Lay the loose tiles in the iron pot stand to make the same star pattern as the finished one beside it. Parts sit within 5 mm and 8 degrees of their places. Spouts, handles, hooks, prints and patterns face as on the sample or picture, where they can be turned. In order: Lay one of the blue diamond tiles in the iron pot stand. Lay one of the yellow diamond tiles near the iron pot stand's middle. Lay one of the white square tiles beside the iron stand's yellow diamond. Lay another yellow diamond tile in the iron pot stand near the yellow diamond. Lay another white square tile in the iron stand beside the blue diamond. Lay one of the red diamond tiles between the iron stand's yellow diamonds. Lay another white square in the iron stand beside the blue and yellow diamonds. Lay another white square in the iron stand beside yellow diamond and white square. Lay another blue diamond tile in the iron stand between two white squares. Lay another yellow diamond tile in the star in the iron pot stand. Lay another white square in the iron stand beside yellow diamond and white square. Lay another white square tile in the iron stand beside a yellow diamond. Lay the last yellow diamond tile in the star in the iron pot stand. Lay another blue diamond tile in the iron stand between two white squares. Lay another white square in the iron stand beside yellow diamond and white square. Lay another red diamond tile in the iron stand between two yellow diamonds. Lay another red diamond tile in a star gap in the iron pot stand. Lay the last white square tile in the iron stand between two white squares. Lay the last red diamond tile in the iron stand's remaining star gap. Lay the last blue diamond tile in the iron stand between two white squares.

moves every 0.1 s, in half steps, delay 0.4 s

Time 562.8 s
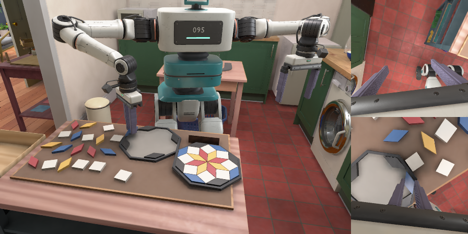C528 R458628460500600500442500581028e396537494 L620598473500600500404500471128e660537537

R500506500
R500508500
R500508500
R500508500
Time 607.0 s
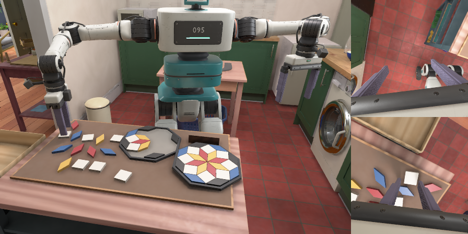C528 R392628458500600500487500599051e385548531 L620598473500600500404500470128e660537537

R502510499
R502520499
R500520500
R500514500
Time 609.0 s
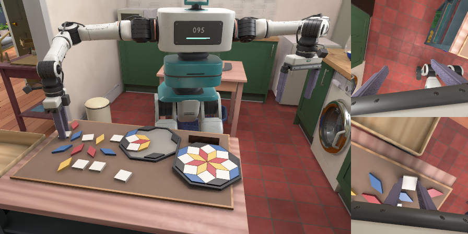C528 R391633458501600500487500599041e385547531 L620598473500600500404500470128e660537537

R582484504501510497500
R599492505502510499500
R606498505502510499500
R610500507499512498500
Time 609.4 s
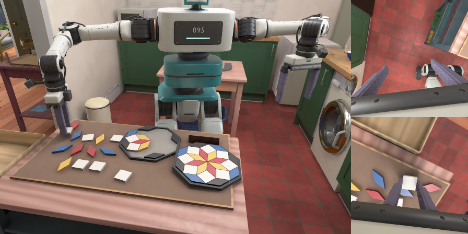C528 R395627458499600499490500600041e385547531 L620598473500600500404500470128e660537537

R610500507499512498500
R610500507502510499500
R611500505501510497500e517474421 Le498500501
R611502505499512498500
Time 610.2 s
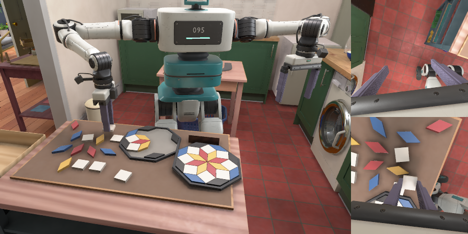C528 R442625460499600500506500600041e389540507 L620598473500600500404500471128e660537537

R549508503500506500500
R529506501
R513502499499502498500
R504500500499502498500
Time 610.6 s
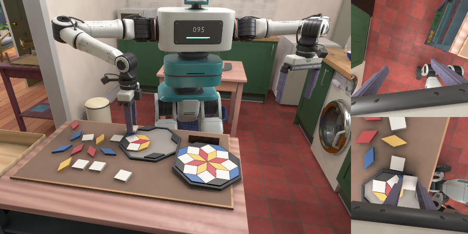C528 R463627461499600500515500599041e399536489 L620598473500600500404500470128e660537537

hold
hold
R499500498500498500500
R499502498
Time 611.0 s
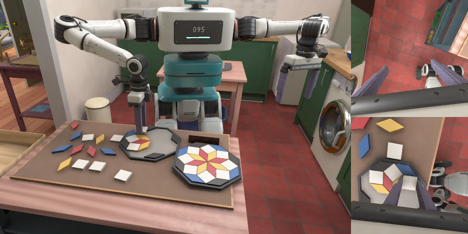C528 R468628462500600500517500599041e401536486 L620598473500600500404500471128e660537537

R500504500
R500504500
R500504500
R500506500
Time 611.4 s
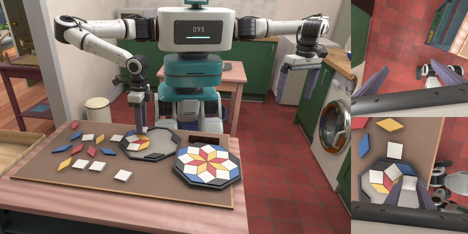C528 R468629462500600500516500599041e401536486 L620598473500600500404500470128e660537537

R500506500
R500504500
R500504500
R500504500500500500510
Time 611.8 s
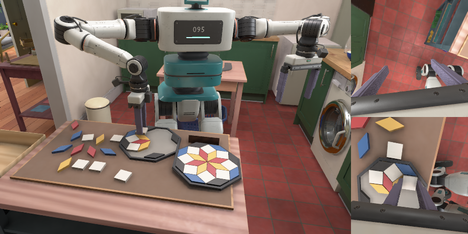C528 R468630462500600500516500599041e401537486 L620598473500600500404500470128e660537537

R500502500500500500506
hold
hold
hold
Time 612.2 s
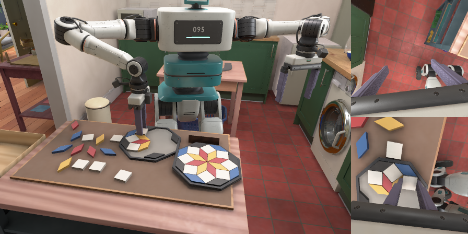C528 R468631462500600500516500599041e402537485 L620598473500600500404500470128e660537537

hold
hold
hold
R500490500
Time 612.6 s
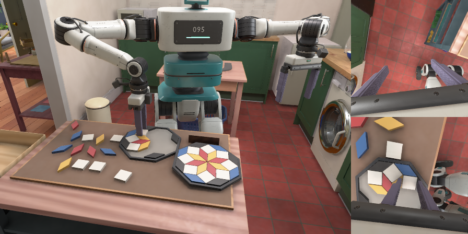C528 R468631462500600500516500599047e402537485 L620598473500600500404500470128e660537537

R497482499500500500504
R493478493
R484478482
R465484463
R451490448500502500500
R442494437
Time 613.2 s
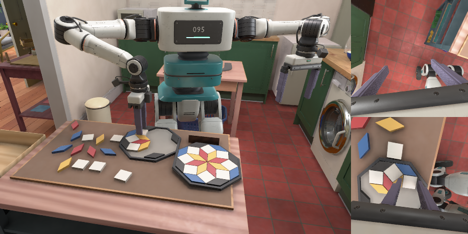C528 R468628461500600500516500599047e401536487 L620598473500600500404500470128e660537537

R438498430500502500500
R435500429
R435502429499502503500e504496495
R434500428499502503500e506492491
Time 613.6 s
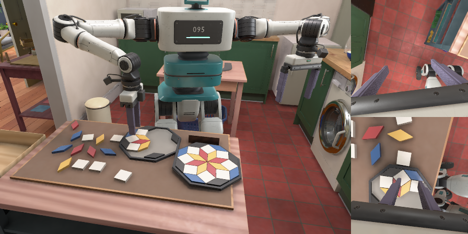C528 R459625452500600500517500599051e398536491 L620598473500600500404500471128e660537537

R436500427498502501500
R435504429
R437508431498502501500
R441510435498504501500
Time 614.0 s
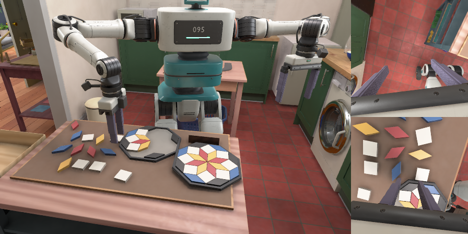C528 R445625437500600501518499598051e398536490 L620598473500600500404500470128e660537537

R448512443
R460512454
R473510467
R484508482
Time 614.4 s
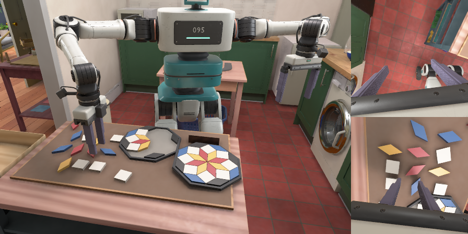C528 R431626421500600500520500598051e401537486 L620598473500600500404500470128e660537537

R491504489
R497502495
hold
R500500500500502500500
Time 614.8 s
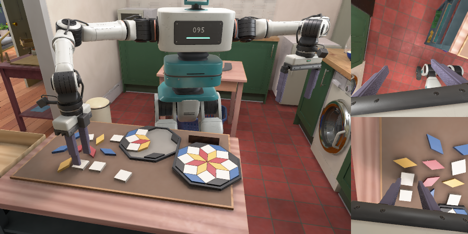C528 R423628412500600500521500598051e405539482 L620598473500600500404500470128e660537537

hold
R500502500
R499510503
R499518503
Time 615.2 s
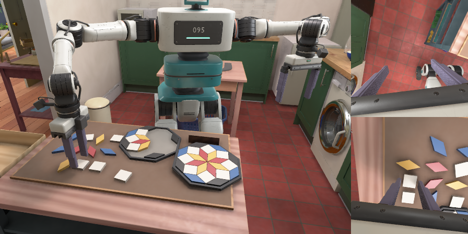C528 R423629412500600500521500598051e405539481 L620598473500600500404500470128e660537537

R499518503
R500514500
R500508500
hold
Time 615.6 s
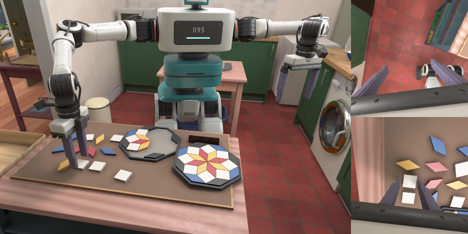C528 R423630412500600500522500598051e405540481 L620598473500600500404500470128e660537537

hold
R500500500500502500485
hold
hold
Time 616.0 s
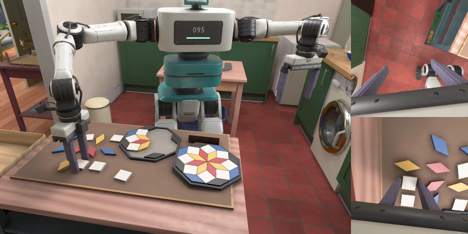C528 R423633412500600500522500598051e405541481 L620598473500600500404500471128e660537537

hold
hold
hold
hold
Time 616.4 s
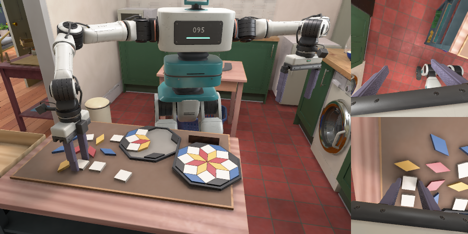C528 R423633412500600500523500597049e405541481 L620598473500600500404500470128e660537537

hold
R500490500
R502478499
R511470503500504500500
R524472509500512500500
R544478515500520500500e502480499
R566486520500528500500
